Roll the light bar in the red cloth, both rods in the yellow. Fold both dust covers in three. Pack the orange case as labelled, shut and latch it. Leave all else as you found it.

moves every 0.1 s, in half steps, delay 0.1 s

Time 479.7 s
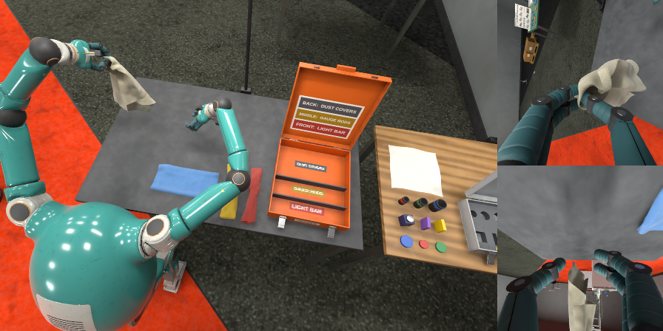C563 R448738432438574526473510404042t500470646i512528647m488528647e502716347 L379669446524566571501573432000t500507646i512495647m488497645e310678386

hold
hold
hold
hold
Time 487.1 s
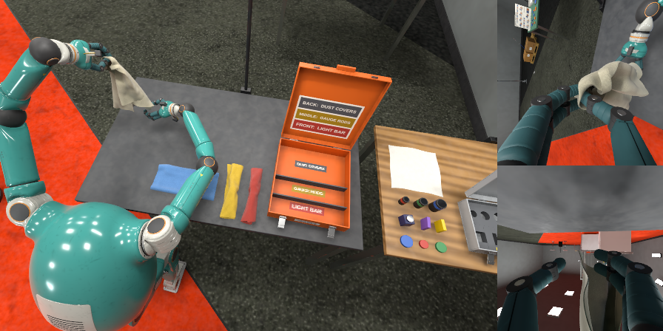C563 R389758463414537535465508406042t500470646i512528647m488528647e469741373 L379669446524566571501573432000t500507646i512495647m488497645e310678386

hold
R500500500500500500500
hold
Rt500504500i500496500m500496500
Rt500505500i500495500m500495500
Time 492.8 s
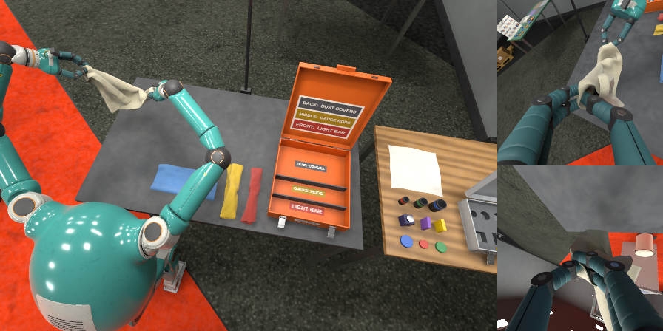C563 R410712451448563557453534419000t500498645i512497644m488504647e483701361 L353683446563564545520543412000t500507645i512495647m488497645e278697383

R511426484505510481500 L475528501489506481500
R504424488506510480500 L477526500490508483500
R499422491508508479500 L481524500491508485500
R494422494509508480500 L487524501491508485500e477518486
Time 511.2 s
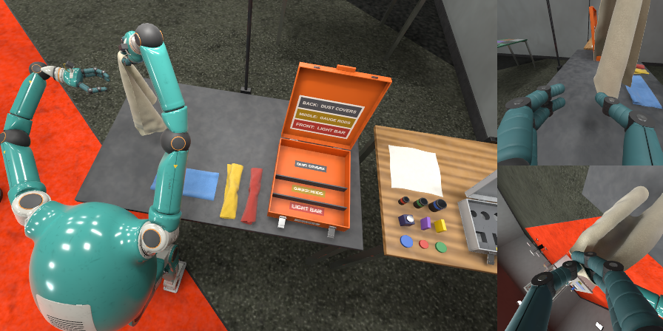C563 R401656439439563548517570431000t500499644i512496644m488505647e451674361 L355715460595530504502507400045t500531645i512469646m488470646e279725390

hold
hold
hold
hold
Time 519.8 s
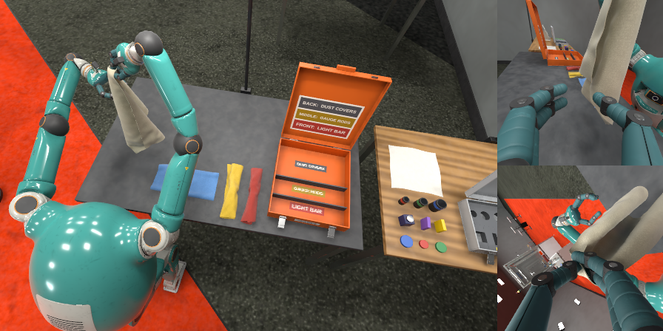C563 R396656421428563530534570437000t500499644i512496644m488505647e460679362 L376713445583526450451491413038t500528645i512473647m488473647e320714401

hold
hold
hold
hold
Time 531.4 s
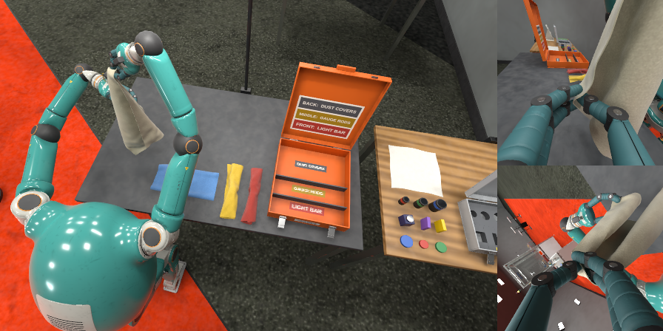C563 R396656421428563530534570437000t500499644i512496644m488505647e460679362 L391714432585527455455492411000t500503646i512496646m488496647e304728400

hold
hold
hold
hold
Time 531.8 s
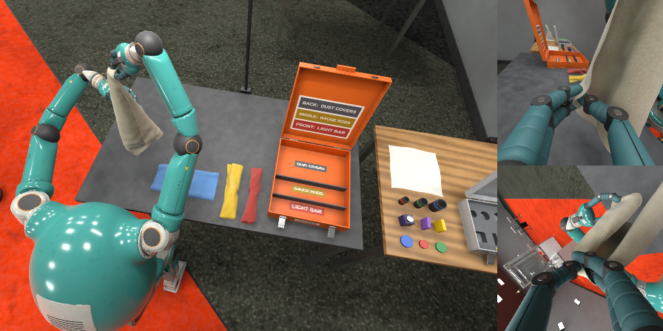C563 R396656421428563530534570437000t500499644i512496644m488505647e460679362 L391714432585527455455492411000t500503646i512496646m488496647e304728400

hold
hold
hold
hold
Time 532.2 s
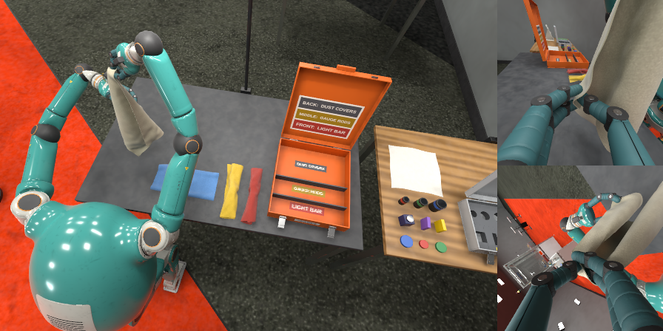C563 R396656421428563530534570437000t500499644i512496644m488505647e460679362 L391714432585527455455492411000t500503646i512496646m488496647e304728400

hold
hold
hold
hold
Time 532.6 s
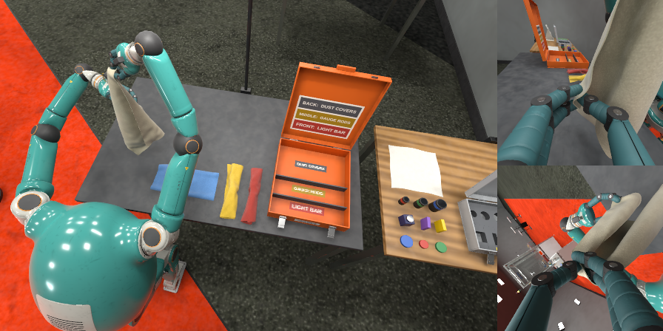C563 R396656421428563530534570437000t500499644i512496644m488505647e460679362 L391714432585527455455492411000t500503646i512496646m488496647e304728400

hold
hold
hold
hold
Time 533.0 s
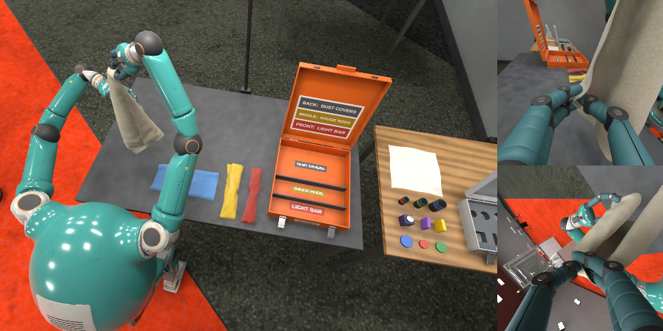C563 R396656421428563530534570437000t500499644i512496644m488505647e460679362 L391714432585527455455492411000t500503646i512496646m488496647e304728400

hold
hold
hold
hold
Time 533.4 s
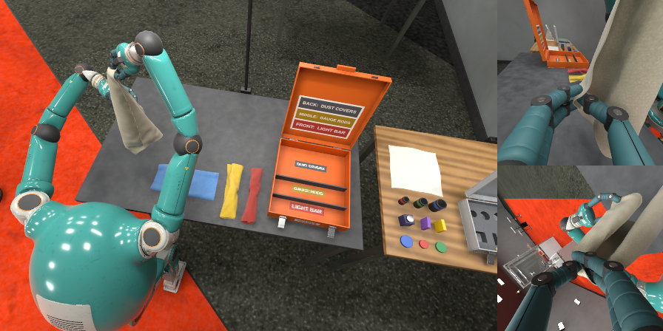C563 R396656421428563530534570437000t500499644i512496644m488505647e460679362 L391714432585527455455492411000t500503646i512496646m488496647e304728400

hold
hold
hold
hold
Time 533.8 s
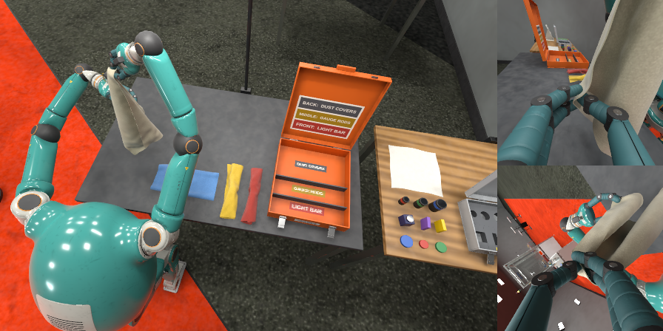C563 R396656421428563530534570437000t500499644i512496644m488505647e460679362 L391714432585527455455492411000t500503646i512496646m488496647e304728400

hold
hold
hold
hold
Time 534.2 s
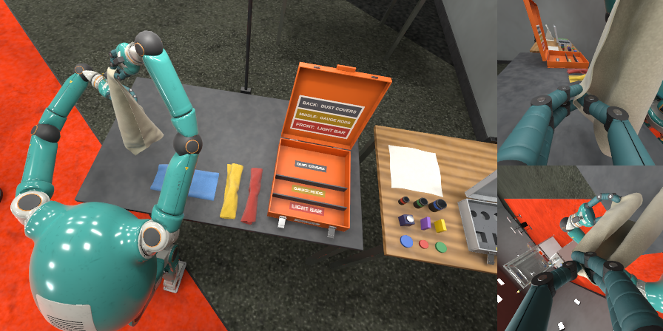C563 R396656421428563530534570437000t500499644i512496644m488505647e460679362 L391714432585527455455492411000t500503646i512496646m488496647e304728400

hold
hold
hold
hold
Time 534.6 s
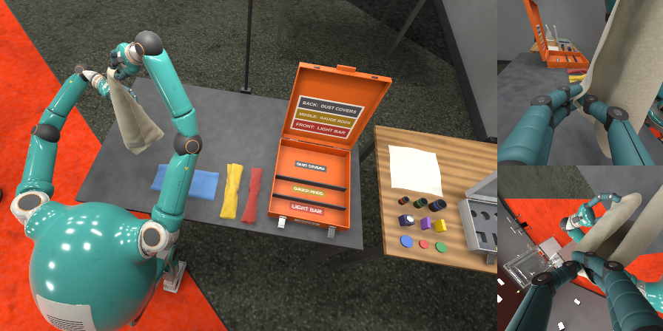C563 R396656421428563530534570437000t500499644i512496644m488505647e460679362 L391714432585527455455492411000t500503646i512496646m488496647e304728400

hold
hold
hold
hold
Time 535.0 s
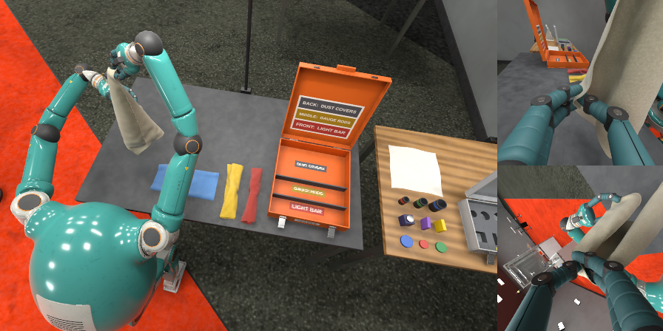C563 R396656421428563530534570437000t500499644i512496644m488505647e460679362 L391714432585527455455492411000t500503646i512496646m488496647e304728400

hold
hold
hold
hold
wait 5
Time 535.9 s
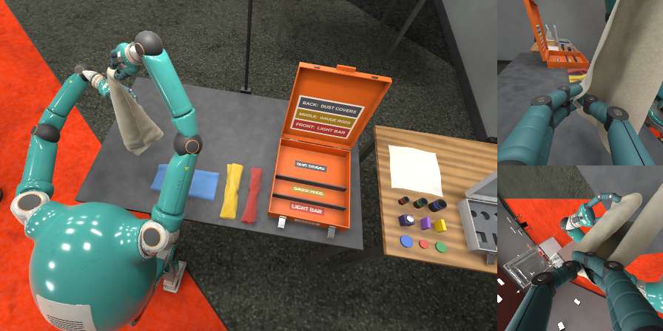C563 R396656421428563530534570437000t500499644i512496644m488505647e460679362 L391714432585527455455492411000t500503646i512496646m488496647e304728400

hold
hold
hold
hold
hold
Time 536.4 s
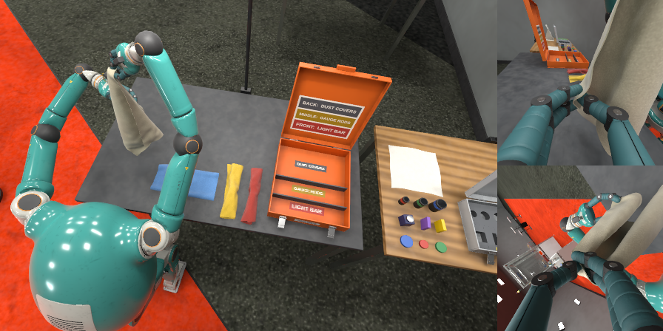C563 R396656421428563530534570437000t500499644i512496644m488505647e460679362 L391714432585527455455492411000t500503646i512496646m488496647e304728400

R502500499502508499500 L485492498506492506500
R502500496502514499500 L468484498509484511500
R500500493500518500500 L460480496512480512500
R499502494500518500500 L463482497512480512500
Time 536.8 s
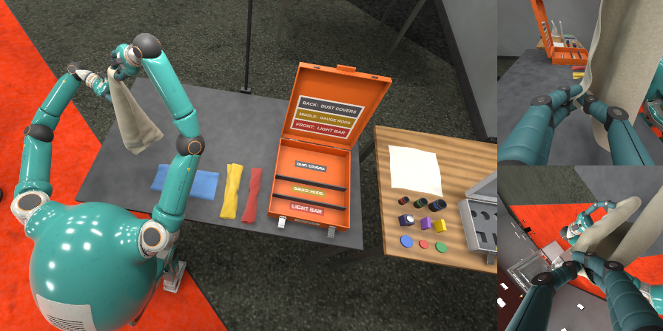C563 R397656420431563536530570436000t500499644i512496644m488505647e462679361 L387712432587533463463493407000t500503646i512496646m488496647e298726399

R502502496500518500500 L463482497511482514500
R502502496500518500500 L463482497511482514500
R502500496500520500500 L463482497510482513500
R501500495500520500500 L463480497510482513500e457468475
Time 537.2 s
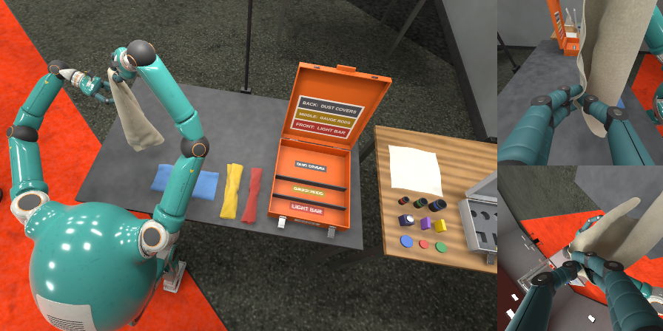C563 R397657419437563546520570432000t500499644i512496644m488504647e466679359 L378709432587545480478499402000t500503646i512496646m488496646e285720393

R500500496500520500500 L463480497510482513500
R501500495500518500500 L465480496513480513500
R502504496500518500500 L466476495513482513500
R501504495500518500500 L467474496514486515500
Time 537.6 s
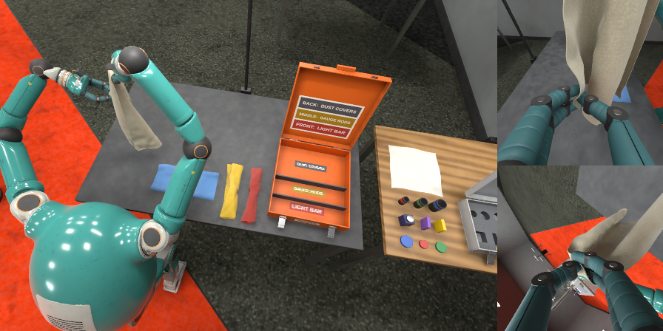C563 R397657419443562553511570430000t500499644i512496644m488504647e468678358 L371705431585553495490506401000t500502646i512496646m488497646e279715389

R501504495500518500500 L469474495514488515500
R501504495500518500500 L468472494515488514500
R500504496500516500500 L470472493515486514500
R500504496500516500500 L470472493517486516500
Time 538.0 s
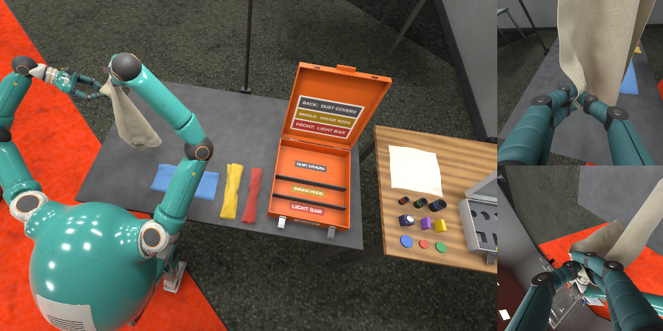C563 R398658418451562561502570429000t500499644i512495644m488505647e470678356 L364699431579561509499516401000t500502645i512496646m488497646e274709385

R500504496500518500500 L471472494515486517500m500522488
R500504496500518500500 L471470494514488515500
R500504496500518500500 L470472493514488515500
R501506495500518500500 L470472493515486514500
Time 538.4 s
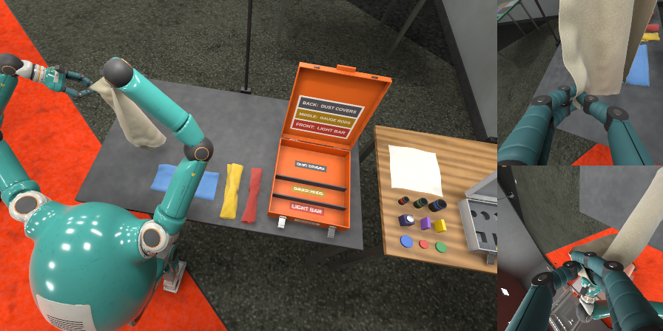C563 R398659417459562567491571430000t500499644i512495643m488505647e470676355 L356693430568569525507528404000t500502645i512496647m488497646e272702380

R501506495499518498500 L473472493515486514500
R501508497499516498500 L474472492514488515500
R500508496501516497500 L479472492517490516500
R499512494500514496500 L485472490517492516500
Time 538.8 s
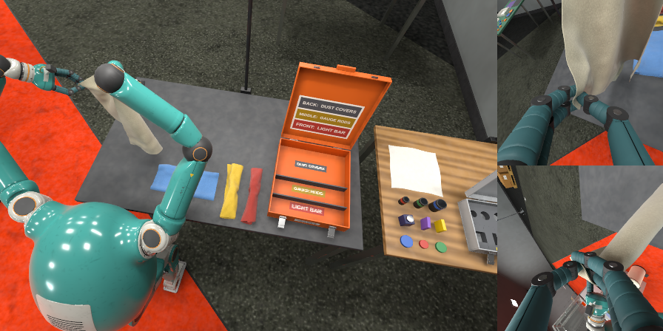C563 R399660416469562572483571431000t500500644i512495643m488505648e469674354 L351687428558572539511540409000t500502645i512496647m488497646e271698378

R496510493500512496500 L487472489517492516500
R498512492500514496500 L487470487517494516500
R499514494500514496500 L489470486518494517500
R499512494500514496500 L490470487518494517500
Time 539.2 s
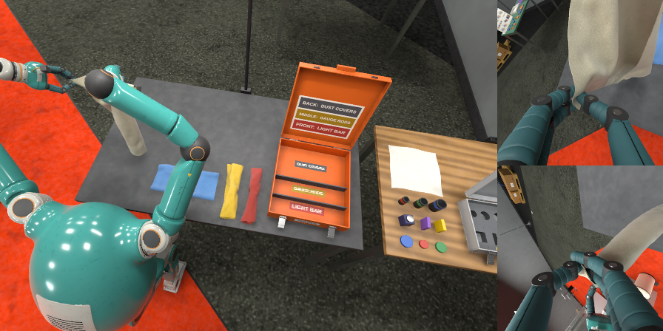C563 R398662414478563574479571433000t500500644i512495643m488505648e468673354 L348681426549572549511551415000t500502645i512496646m488497646e272695377

R500514496498514497500 L489470490517494516500
R499512494500514496500 L488470488518494515500
R499512494500514496500 L490472487518494515500e505476490
R499512494500514496500e489488493 L490472487517492516500
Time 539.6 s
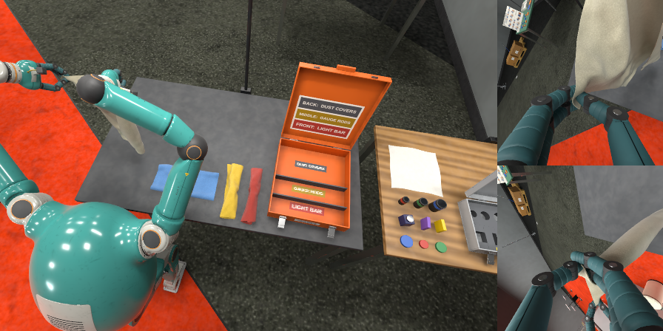C563 R399665413487564576475572435000t500500643i512495643m488505648e466671353 L345675424538570561508563423000t500502645i512496647m488497646e274690377

R500514496499514494500t500524484 L488470488517492516500
R501512495499514494500m500474485 L489472490517494516500
R501508497 L494484494511496510500
R499504498 L499494498
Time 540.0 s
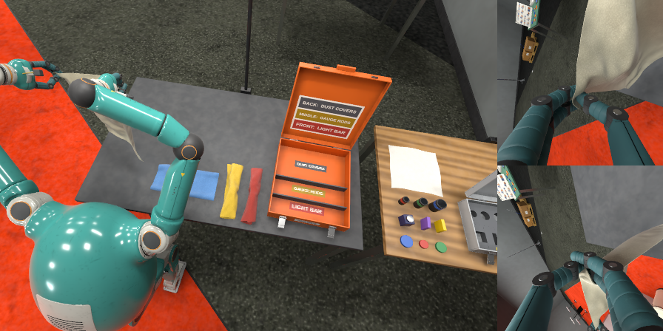C563 R399668412497565576471572437000t500501643i512495643m488506648e463669352 L343668422527565571504573432000t500502645i512496647m488497646e276685375

R500500500500502500500 L500500500
hold
hold
hold
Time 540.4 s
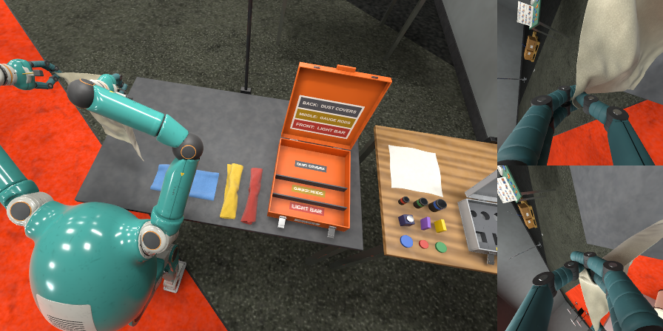C563 R399668412498565576471572438000t500502643i512495643m488506648e463669352 L343668422527565571504573432000t500502645i512496647m488497646e276685375

hold
hold
hold
hold
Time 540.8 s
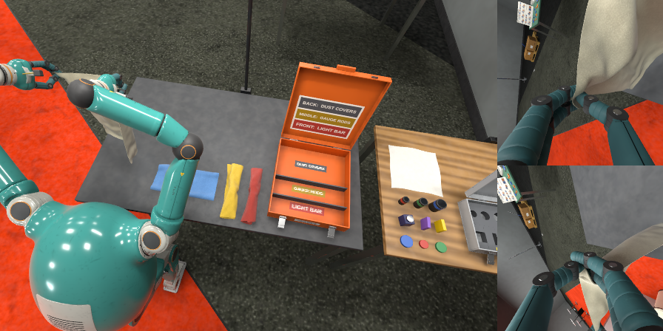C563 R399668412498565576471572438000t500502643i512495643m488506648e462669352 L343668422527565571504573432000t500502645i512496647m488497646e276685375

hold
hold
hold
hold
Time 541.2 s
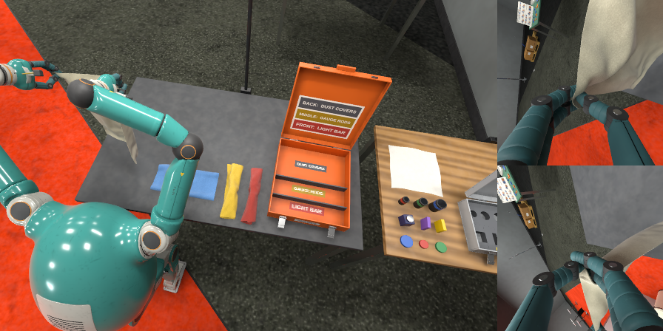C563 R399668412498565576471572438000t500502643i512495643m488506648e462669352 L343668422527565571504573432000t500502645i512496647m488497646e276685375

hold
hold
hold
hold
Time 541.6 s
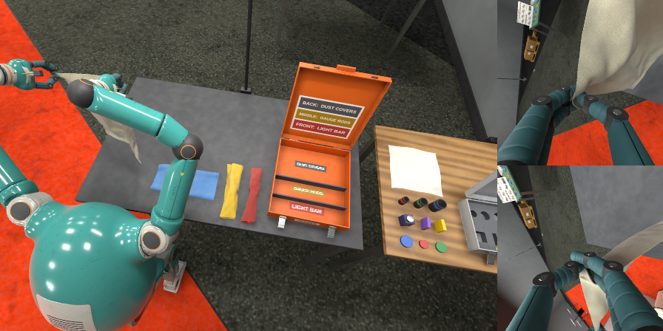C563 R399668412498565576471572438000t500502643i512495643m488506648e462669352 L343668422527565571504573432000t500502645i512496647m488497646e276685375

hold
hold
hold
hold
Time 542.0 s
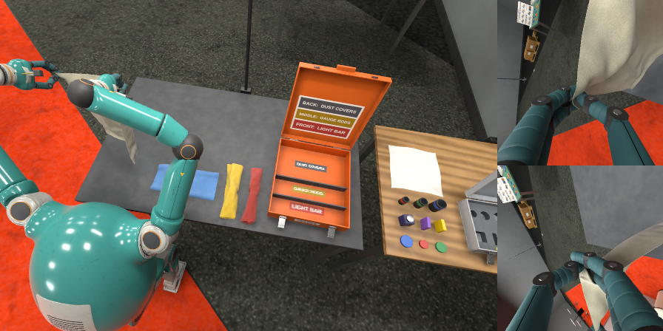C563 R399668412498565576471572438000t500502643i512495643m488506648e462669352 L343668422527565571504573432000t500502645i512496647m488497646e276685375

hold
R500502500499500503500 L500498500
R501510502496498509500 L505492501
R505516504493496516500 L511486503
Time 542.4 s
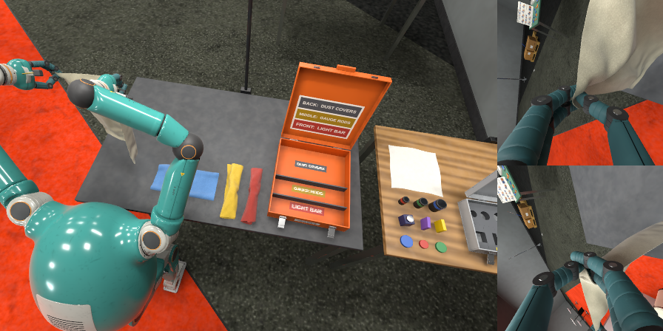C563 R398668412497565576470572437000t500502643i512495643m488506648e463669352 L343668422527565571504573432000t500502645i512496647m488497646e276685375

R506520506494494520500 L515484505
R506520506494496520500 L513484506
R505522504492496521500 L513482506
R503520505492496521500 L512482504500502500500
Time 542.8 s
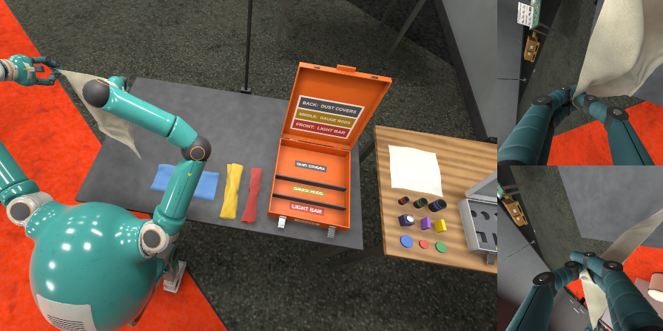C563 R399673413485568572462563432000t500502643i512494643m488506648e468674354 L346665423527565571504573432000t500502645i512496647m488497646e280683376

R503522505492494521500 L514484503
R501526506494494520500 L515484505
R499530505493494523500 L516486504
R495534508491492524500 L516488504
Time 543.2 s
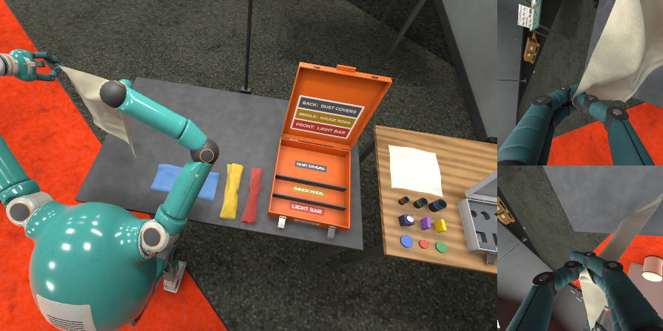C563 R399678414471568567456553428000t500502643i512494643m488506648e474680355 L349661424527565570503573431000t500502645i512496647m488497646e284681377

R492538510491490524500 L518488506
R490540511490488522500e530538503 L519490505
R489540509493488523500 L519490505
R491540508493490523500 L518488503
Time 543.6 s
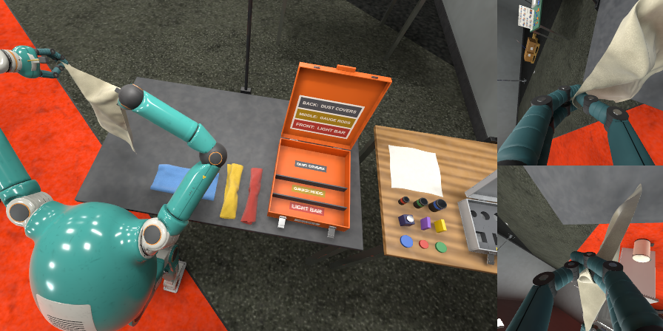C563 R397686416455566560454540421000t500502643i512494643m488507649e480688357 L353659425527565571503573431000t500502645i512496647m488497646e288678378

R489540509491490524500 L516490504
R487536510490490522500 L515492505
R483534510492488521500 L512494504
R480530510495488519500 L511496503
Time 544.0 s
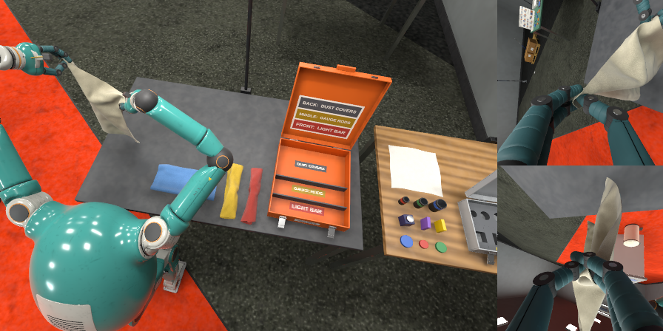C563 R394694418440561552454527415000t500502643i512494643m488506649e485698358 L356656426527565571503573432000t500502645i512496647m488497646e292677379

R478530511494488518500 L508500502
R478526511494488518500 L505500501
R477526512494488518500 L505500501
R476526510496488516500 L507500503
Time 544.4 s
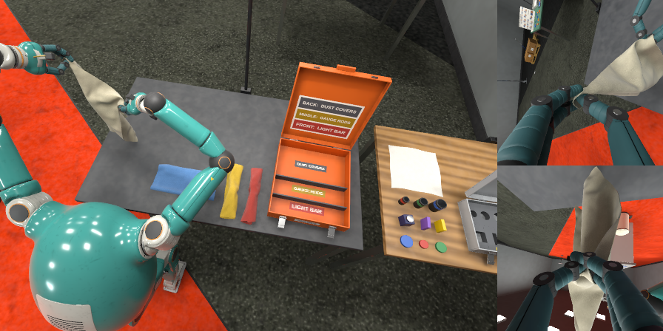C563 R389701420427553543460516410000t500502643i512494643m488506648e486708361 L358656426527565571503573432000t500502645i512496647m488497646e294676379

R476524510497488518500 L507500503
R479522508494490518500 L505500501
R487516506497494511500
hold
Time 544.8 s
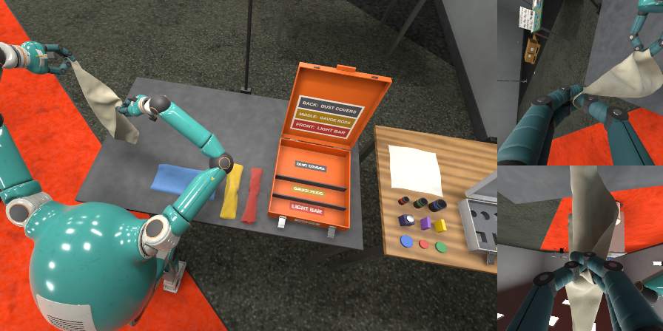C563 R384705421419546536464510407000t500503643i512494643m488506648e485715363 L359656427527565571503573432000t500502645i512496647m488497646e295676379

hold
R500500500 L500500500
hold
hold
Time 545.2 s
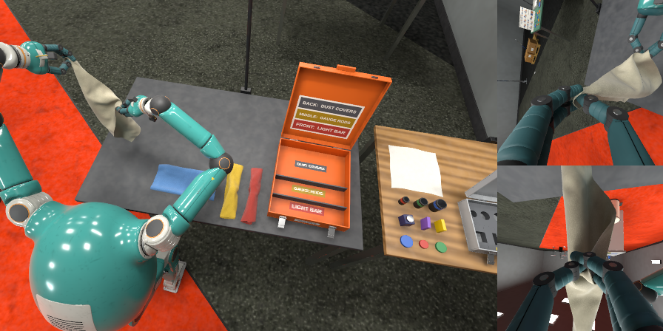C563 R384705421418545536465510407000t500503643i512494643m488506648e485716364 L359656427527565571503573432000t500502645i512496647m488497646e295676379

hold
hold
hold
R506502499t500516488i500492494m500478487
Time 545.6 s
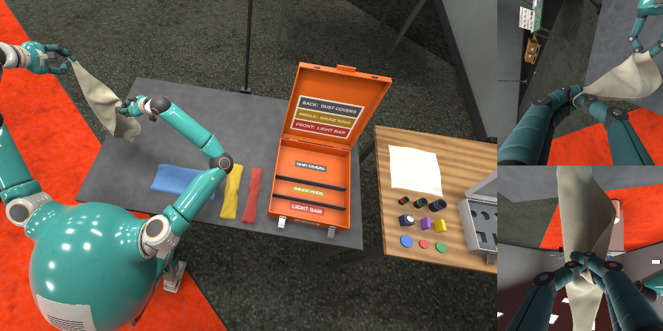C563 R384705421418545536465510407000t500503643i512494643m488506648e485716364 L359656427527565571503573432000t500502645i512496647m488497646e295676379

R512502497t500497498i500509501m500496495
R516502495t500479502i500522503m500514498
R514502496499500503500t500472504i500529505m500520499
R514504496t500468505i500533506m500521499e513502490
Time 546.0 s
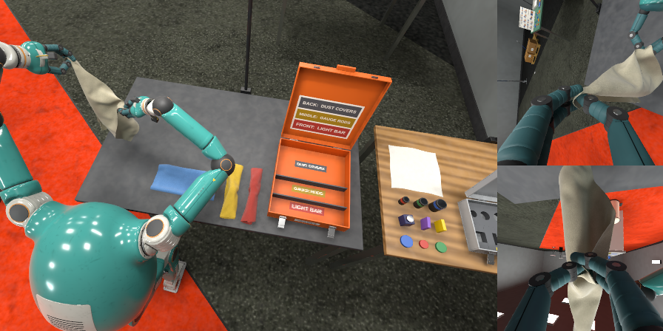C563 R386706421418545536465510407000t500499640i512495639m488512646e487717362 L359656427527565571503573432000t500502645i512496647m488497646e295676379

R515504498t500464506i500538508m500514500e515498486
R515502498t500474502i500533504m500506500e511504491
R514502496t500495500i500510501m500501500e513508490
R514506496t500505500i500499500m500499500e511506491 L500502500498500501500
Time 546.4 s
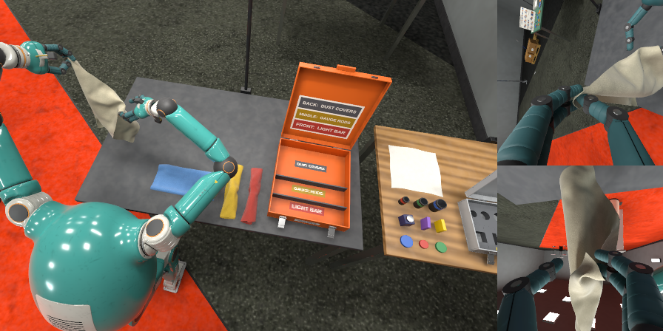C563 R390706420418544536465509407049t500464645i512532646m488528646e490717360 L359656427527565571503573432000t500502645i512496647m488497646e295675379

R514500496501500502500t500508500i500494500
R514502496i500495500
R514504496
R514504496
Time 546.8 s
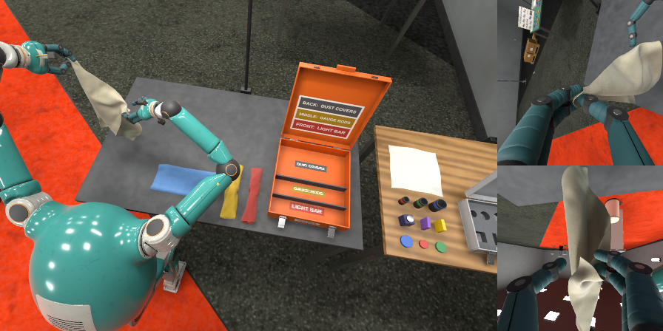C563 R393707419418544536464509407039t500471645i512528646m488527646e492718358 L359656427527566570503572431000t500502645i512496647m488497646e295675379

R514502496499500503500
R511502498
R504500500500500500500
hold
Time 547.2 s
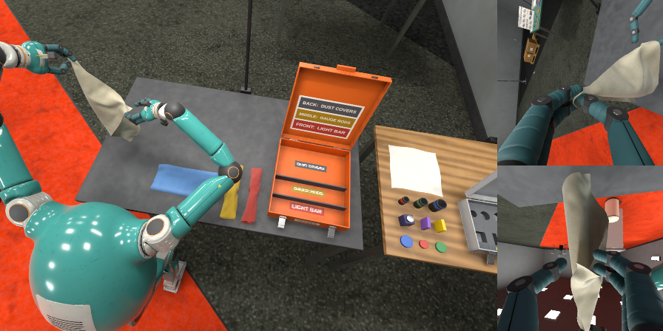C563 R395707419417543536464509407039t500472645i512527646m488527646e494720357 L359656427527566570503572431000t500502645i512496647m488497646e295675379

hold
hold
hold
hold
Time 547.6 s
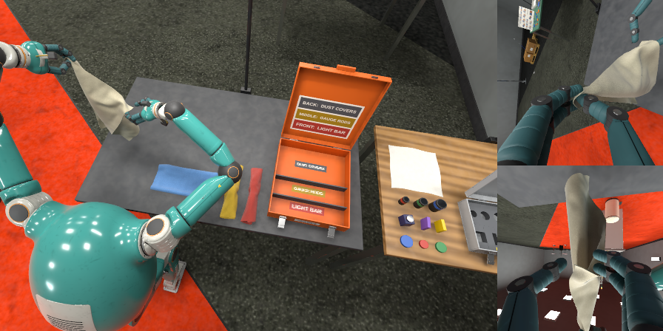C563 R395707419417543536464509407038t500472645i512527646m488527646e494720357 L359656427527566570503572431000t500502645i512496647m488497646e295675379

hold
hold
hold
hold
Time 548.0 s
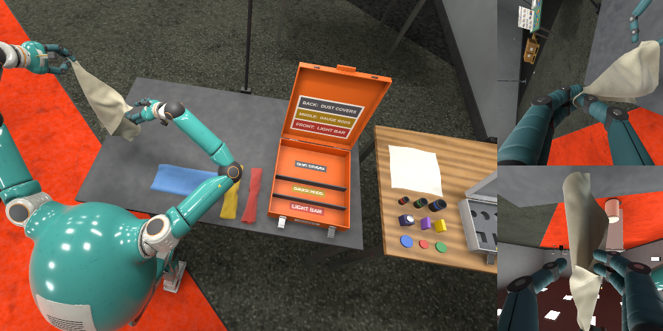C563 R395707419417543536464509407038t500472645i512527646m488527646e494720357 L359656427527566570503572431000t500502645i512496647m488497646e295675379

hold
hold
hold
hold
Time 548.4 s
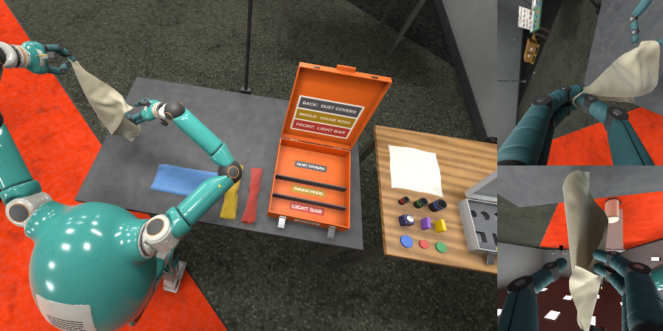C563 R395707419417543536464509407038t500472645i512527646m488527646e494720357 L359656427527566570503572431000t500502645i512496647m488497646e295675379

hold
hold
hold
hold
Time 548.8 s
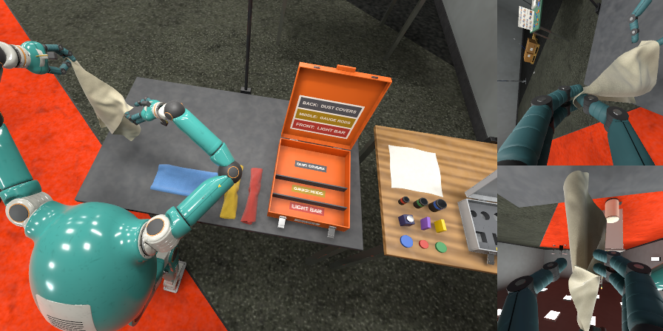C563 R395707419417543536464509407038t500472645i512527646m488527646e494720357 L359656427527566570503572431000t500502645i512496647m488497646e295675379

hold
hold
hold
hold
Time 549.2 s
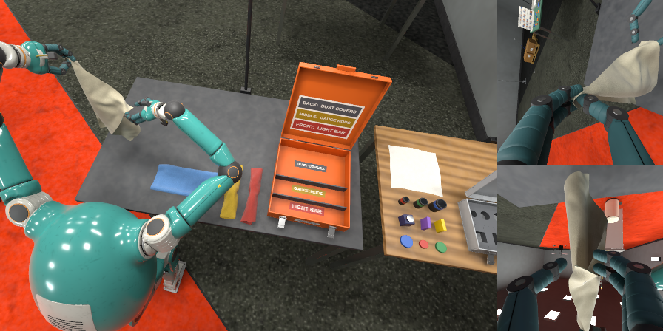C563 R395707419417543536464509407038t500472645i512527646m488527646e494720357 L359656427527566570503572431000t500502645i512496647m488497646e295675379

hold
hold
hold
hold
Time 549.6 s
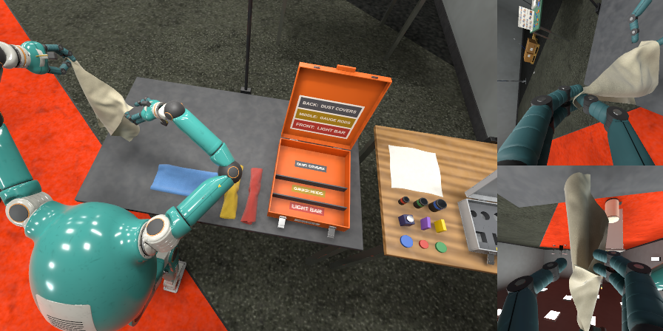C563 R395707419417543536464509407038t500472645i512527646m488527646e494720357 L359656427527566570503572431000t500502645i512496647m488497646e295675379

hold
hold
hold
hold
